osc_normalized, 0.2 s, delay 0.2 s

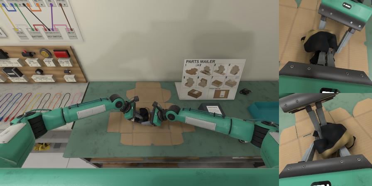R 505 -35 28, 19 73 -66, 97 -24 1, 63. L 513 -5 44, -1 -64 -77, -100 1 1, 3. Base. Head 0 50. Camera 131 1 739, 64 0 -77, 0 -100 0

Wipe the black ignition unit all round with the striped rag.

[0.001, -0.005, -0.001, 0.000, 0.000, 0.000, 0.03, -0.060, 0.007, 0.016, 0.000, 0.000, 0.000, 0.95, 0.000, 0.000, 0.000, 0.000, 0.000]
